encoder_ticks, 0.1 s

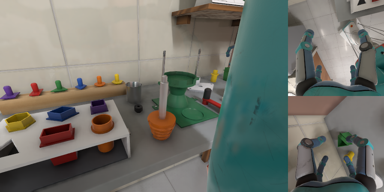R joints 106 133 -142 65 114 -28 -133, 123 -923 122, 31 -53 -79, 34 84 -43, 68, tips 0 -41 123, 41 0 123, 0 41 123, -41 0 123. L joints 98 50 -55 104 -70 108 -9, 395 139 329, 0 0 -100, 0 -100 0, 126, tips 0 73 123, 73 0 123, 0 -73 123, -73 0 123. Torso joints 398. Base. Head -56 25. Camera 128 -77 242, 50 -75 -43, -83 -56 0
3250,3566,435,2782,3341,1729,537,68,0,-41,123,41,0,123,0,41,123,-41,0,123,3165,2617,1424,3233,1255,3280,1941,126,0,73,123,73,0,123,0,-73,123,-73,0,123,398,0,0,2048,1409,2335

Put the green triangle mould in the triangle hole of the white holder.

3315,3566,393,2736,3368,1724,508,69,0,-41,123,42,0,123,0,41,123,-41,0,123,3165,2617,1423,3232,1255,3280,1940,126,0,73,123,73,0,123,0,-73,123,-73,0,123,398,0,0,2048,1410,2335
